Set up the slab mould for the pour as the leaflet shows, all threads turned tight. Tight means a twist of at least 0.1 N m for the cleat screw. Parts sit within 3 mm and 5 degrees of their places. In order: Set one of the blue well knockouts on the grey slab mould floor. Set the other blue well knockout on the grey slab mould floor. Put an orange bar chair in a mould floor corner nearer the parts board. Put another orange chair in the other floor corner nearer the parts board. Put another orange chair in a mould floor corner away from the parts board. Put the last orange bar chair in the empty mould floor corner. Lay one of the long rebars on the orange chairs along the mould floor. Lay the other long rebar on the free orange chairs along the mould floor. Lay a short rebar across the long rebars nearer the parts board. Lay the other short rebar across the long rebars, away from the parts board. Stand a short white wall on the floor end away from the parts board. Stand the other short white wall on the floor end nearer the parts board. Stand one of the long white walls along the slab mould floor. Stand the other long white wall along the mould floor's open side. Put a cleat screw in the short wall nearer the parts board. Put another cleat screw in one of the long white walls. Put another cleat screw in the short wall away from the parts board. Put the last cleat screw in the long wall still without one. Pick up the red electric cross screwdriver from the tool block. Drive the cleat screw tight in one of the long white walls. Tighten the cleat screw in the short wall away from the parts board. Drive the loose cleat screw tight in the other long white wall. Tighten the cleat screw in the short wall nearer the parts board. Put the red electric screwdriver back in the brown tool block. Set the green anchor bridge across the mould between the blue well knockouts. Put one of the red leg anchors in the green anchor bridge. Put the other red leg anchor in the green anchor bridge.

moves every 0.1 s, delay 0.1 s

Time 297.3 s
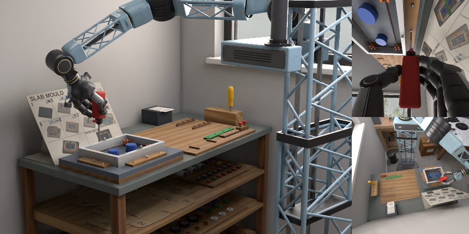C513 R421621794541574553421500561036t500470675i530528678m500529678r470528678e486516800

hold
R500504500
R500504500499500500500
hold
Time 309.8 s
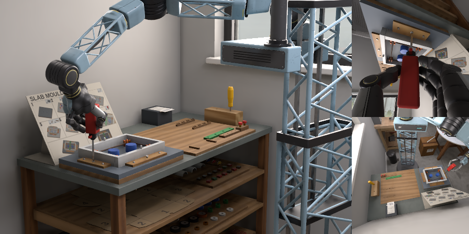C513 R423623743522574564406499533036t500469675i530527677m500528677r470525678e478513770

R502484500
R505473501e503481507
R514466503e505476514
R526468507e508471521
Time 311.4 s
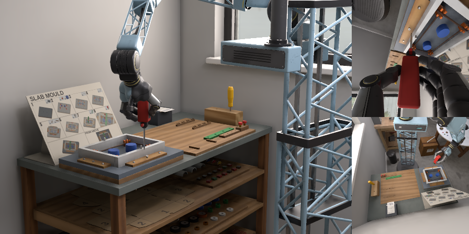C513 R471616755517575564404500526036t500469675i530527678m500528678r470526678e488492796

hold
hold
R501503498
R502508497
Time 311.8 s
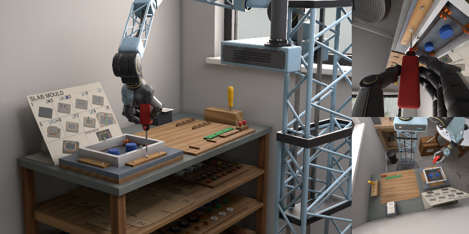C513 R472618755518575564404500527036t500469675i530527678m500528678r470526678e488492796

R502509499
R501506501
R501504502
R501504501e500506504
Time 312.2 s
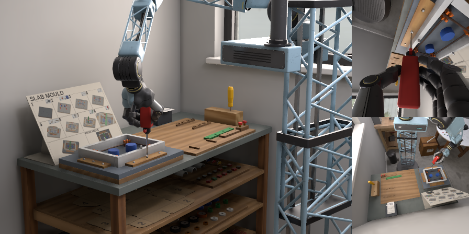C513 R472621755518574564404500527036t500469675i530527678m500528678r470526678e487494795

R500504500e499507502
R500505500
R501506501
R501505501
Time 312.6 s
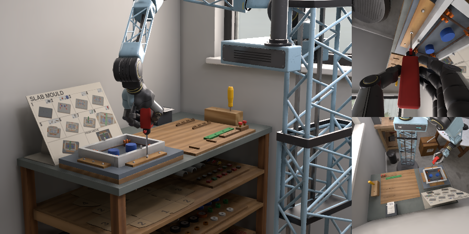C513 R472622755518575564404500527036t500470675i530527677m500528678r470526678e487496796

hold
hold
R501505501
hold
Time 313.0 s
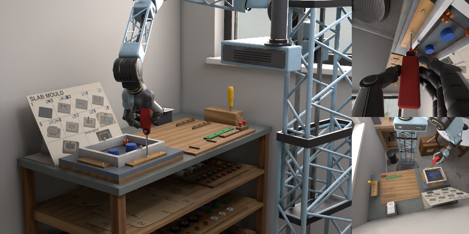C513 R472622755518575564404500527036t500470675i530527677m500529678r470526678e487496796

hold
hold
hold
hold
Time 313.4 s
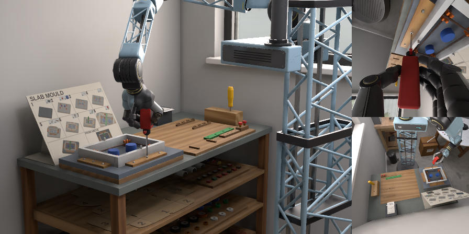C513 R472622755518575564404500527036t500470675i530527677m500529678r470526678e487496796

hold
hold
hold
hold
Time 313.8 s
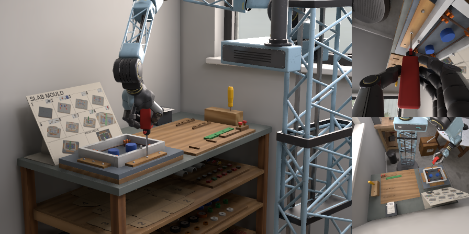C513 R472622755518575564404500527036t500470675i530527677m500529678r470526678e487496796

R501504501
hold
hold
hold
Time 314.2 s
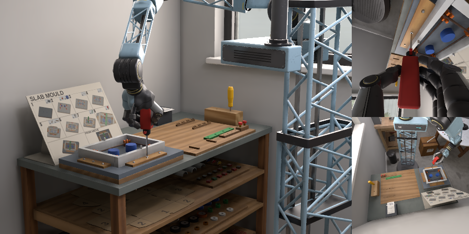C513 R472622755518575564404500527036t500470675i530527677m500529678r470526678e487496796

hold
hold
R501504501
hold
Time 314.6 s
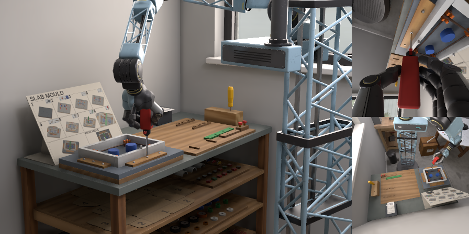C513 R472622755518575564404500527036t500470675i530527677m500529678r470526678e487496796

hold
hold
hold
hold
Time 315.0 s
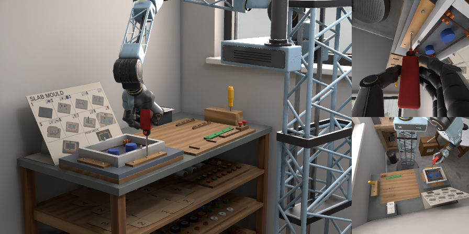C513 R472623755518575564404500527036t500470675i530527677m500529678r470526678e487497796

R501504501
hold
hold
hold
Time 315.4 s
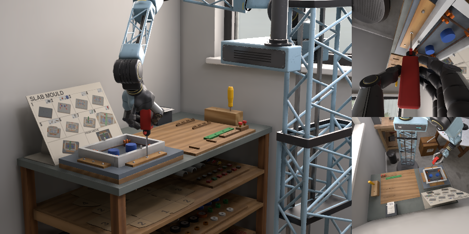C513 R472623755517575564404500527036t500470675i530527677m500529678r470526678e487497796

hold
hold
R501504501
hold
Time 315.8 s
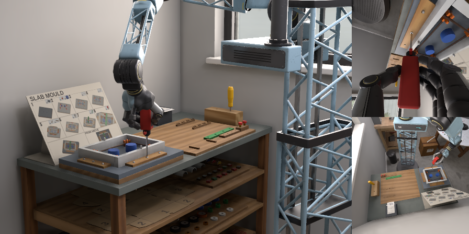C513 R472623755517575564404500527036t500470675i530527677m500529678r470526678e487497796

hold
hold
hold
R501504501
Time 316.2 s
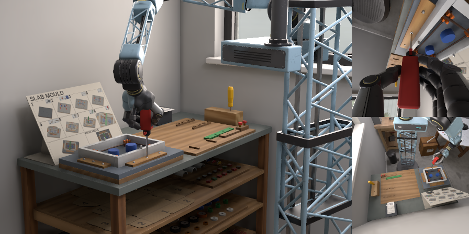C513 R472623755517575564403500526036t500470675i530527677m500529678r470526678e487497796

hold
hold
hold
hold
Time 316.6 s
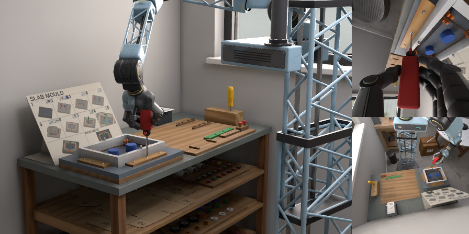C513 R472623755517575565403500525036t500469675i530527677m500528677r470526678e486497795

R501505502
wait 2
R501502501
R501499501
R501499501500498500500
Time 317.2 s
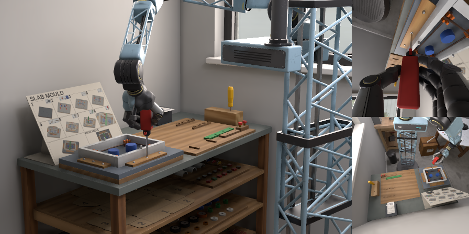C513 R472623755517575565403500525036t500469675i530527677m500528677r470525678e486497795

R502499501500495500500
R502498500500493500500
R502495500500493500500
R501485502e504490504
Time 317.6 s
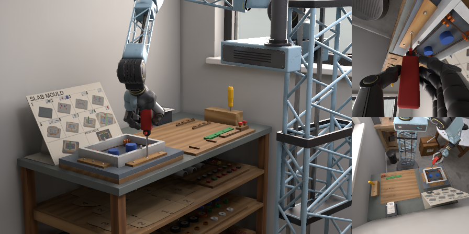C513 R473623755512575565402500518036t500469675i530527677m500528678r470525678e487495795

R500475506500498500500e508483508
R500472518500498499500e514476518
R500475530500495499500e518474523
R499483543500494500500e522475531
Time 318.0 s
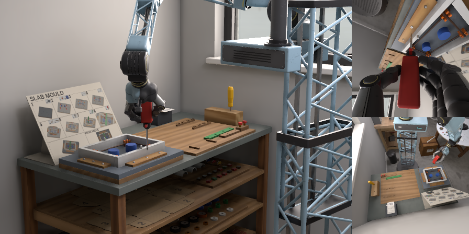C513 R473615758509575566401500513036t500469675i530527677m500529678r470525678e490488798

R500491551499493500500e525478534
R500495554499492500500e527481535
R500495554500491500500e528481533
R500497553500492501500e529483533
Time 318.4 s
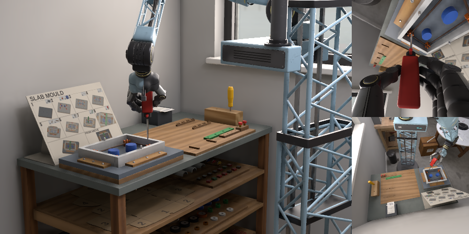C513 R472610777503576565400501503036t500469675i530527678m500529678r470525678e500479812

R500500551500492501500e528487531
R499507545500494500500
R499513537500496500500
R500518526
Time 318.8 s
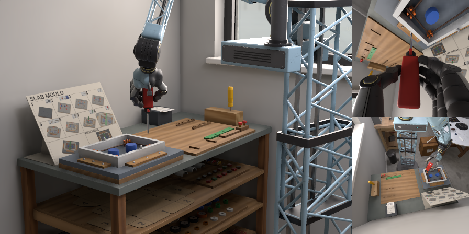C513 R472611798495576565400500492036t500469675i530527678m500529678r470525678e511474824

R500518519500499500500
R500511510
R500504503
hold
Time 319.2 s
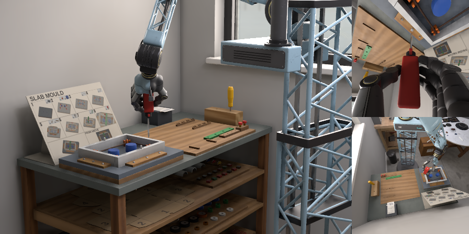C513 R472618807495576564400501490036t500469675i530527678m500529678r470525678e513477828

hold
R501503497
R501506494e496509500
R500507496
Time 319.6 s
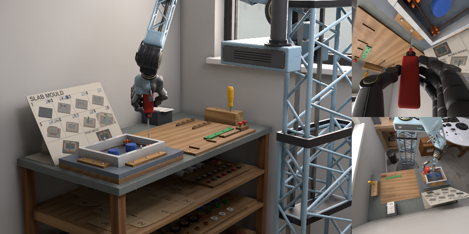C513 R472619806494576564400501490036t500469675i530527678m500529678r470525678e512479828

R500505500
R500504502
R501504501
R500504500
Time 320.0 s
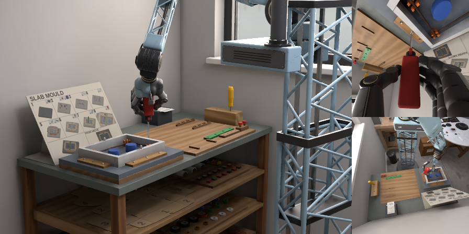C513 R472621806494576564400501490036t500469675i530527678m500529678r470525678e511481828

R501505500
hold
hold
hold
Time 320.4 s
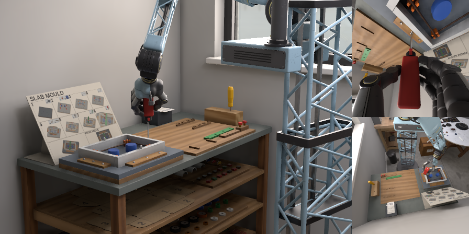C513 R472622805494576565400500490036t500470675i530527678m500529678r470525678e510481828

hold
hold
hold
R500505501
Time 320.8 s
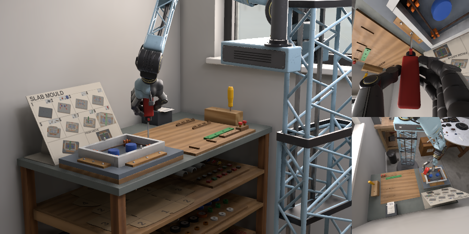C513 R472622805494576565400500490036t500470675i530527678m500529678r470525678e510481828

hold
hold
R501505501
hold
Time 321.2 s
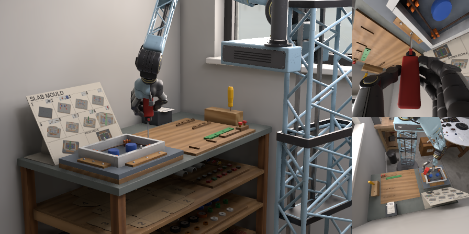C513 R472622805494576565400500490036t500470675i530527678m500529678r470525678e510481828

hold
hold
R501505501
hold
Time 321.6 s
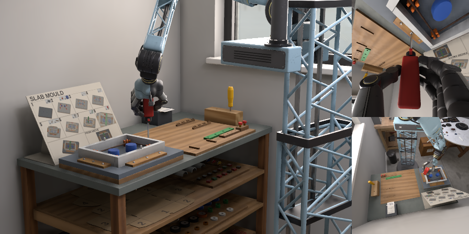C513 R472622806494576565400500490036t500470675i530527678m500529678r470525678e510482828

hold
hold
hold
R500505500
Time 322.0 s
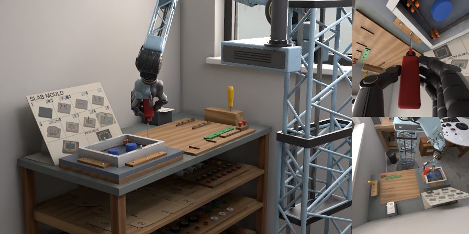C513 R472622806494576565400500490036t500470675i530527678m500529678r470525678e510482828

hold
hold
R501505501
hold
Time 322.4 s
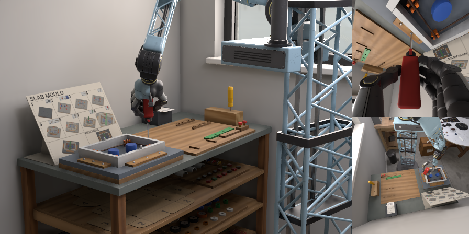C513 R472623805494576565400500490036t500470675i530527678m500529678r470525678e510482828

hold
hold
hold
hold
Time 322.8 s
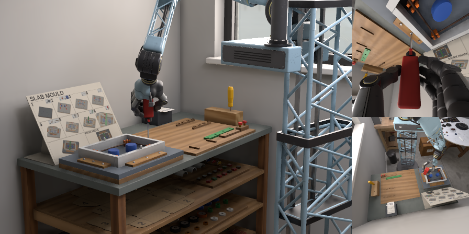C513 R472623805494576565400500490036t500470675i530527678m500529678r470525678e510482828

hold
R500505501
hold
hold
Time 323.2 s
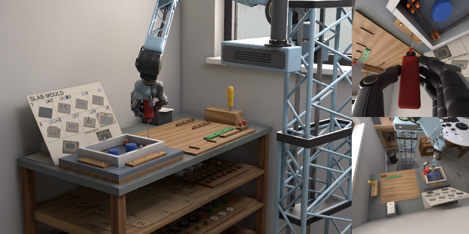C513 R472623805494576565400500490036t500470675i530527678m500529678r470525678e510482828

R501504501
hold
hold
hold
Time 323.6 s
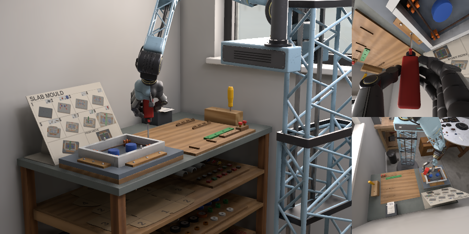C513 R472623805494576565401501489036t500470675i530527677m500529678r470526678e510482828

R501505501
hold
hold
hold
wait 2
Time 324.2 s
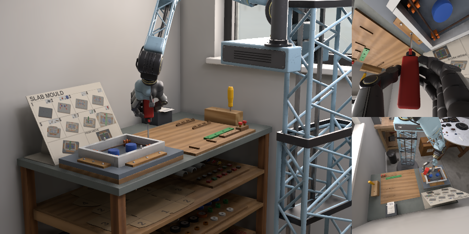C513 R472623805493576565401501489036t500470675i530527677m500529677r470525678e510482828

hold
R501503501
R501500501499501500500
R501500501499498500500
R502499501500495500500
R502498500500493500500
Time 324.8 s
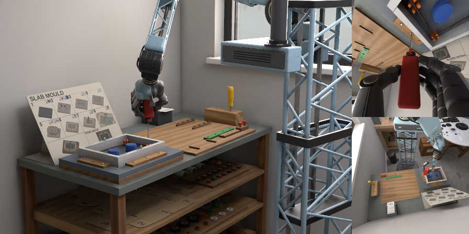C513 R472623806491576564401501486036t500470675i530527678m500529678r470525678e511481828

R501496500500493500500
R502486503e509488504
R504477507500500500500
R510476519500504501500
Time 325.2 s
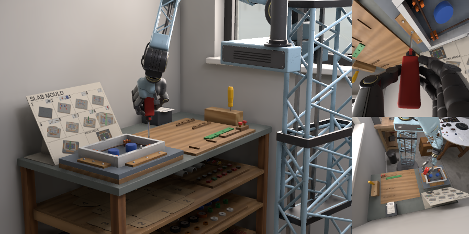C513 R472620806486576563402501478036t500470675i530527678m500529678r470525678e513478829

R518483532500506500500
R524491543500508500500e530486521
R526496549500509500500e532491524
R527499549500509500500e532493524
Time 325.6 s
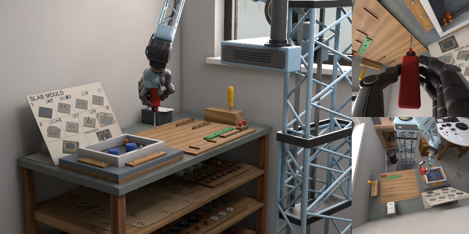C513 R480614820492576564401500487036t500470675i530527678m500529678r470525678e523470834

R526498548500509500500e531491520
R526498547500509500500e531491518
R527498548500509500500e531492517
R527498549500509500500e531493516
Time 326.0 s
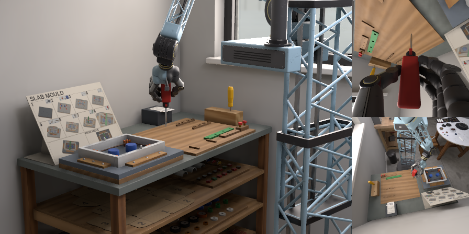C513 R491614840500577564400500500036t500470675i530527678m500529678r470525678e536467843

R526497549500509500500e531493515
R526498548500509500500e530494513
R526498548500509500500m500483495r500488496e529494512
R527498548500509500500e528495511
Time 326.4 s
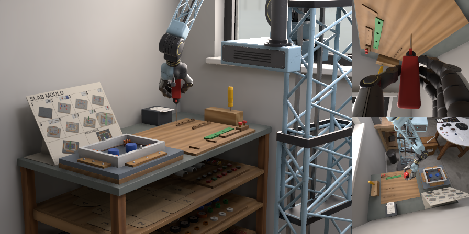C513 R502613859508577563401500513036t500470675i530527678m500529678r470525678e549464850

R526497548500509500500e528496511
R527498548500509500500e527497510
R526498548500509500500e526498509
R527498548500509500500e524499508
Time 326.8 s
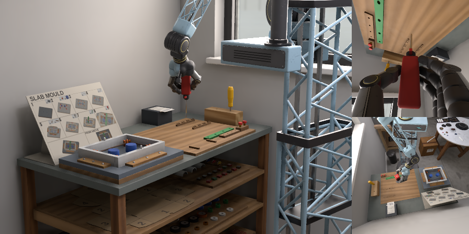C513 R513613879517577561403500526036t500470675i530527678m500529678r470525678e561462854

R526497548500509500500e523499507
R526497549501509500500e523501508
R526497548501508500500
R528498548500509500500
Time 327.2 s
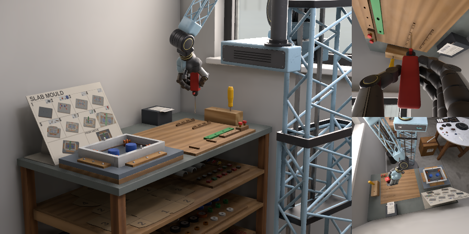C513 R524612899525577559408500538036t500470675i530527678m500529678r470525678e570462858

R527497548500509500500e519505508
R526498548500509500500e519508509
R527498548500509500500e518510509
R527498548500509500500e516511508
